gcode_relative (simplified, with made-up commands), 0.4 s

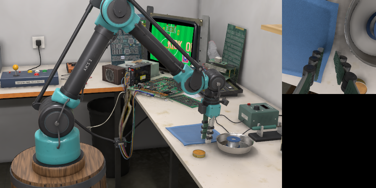R 819 -24 33, -2 10 -99, 10 -99 -11, 25. Camera 178 -1455 715, 23 92 -31, 97 -24 1

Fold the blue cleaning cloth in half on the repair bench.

G91 G1 X0.7 Y-1.4 Z-3.7
